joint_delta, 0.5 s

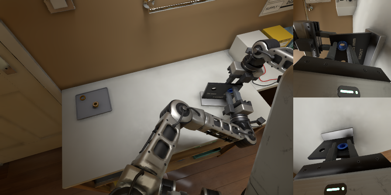R joints 106 7 -127 47 -46 74 21, 586 -77 101, -2 15 -99, 14 -98 -15, 32. L joints 76 -10 -114 75 -5 -99 -172, 553 -80 95, 99 15 0, -4 28 -96, 32. Torso joints 297. Base. Camera 84 174 690, 52 15 -84, 22 -98 -4

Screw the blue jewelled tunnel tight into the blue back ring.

R489397493442352595579468 L501500500501501501499468 B500500500
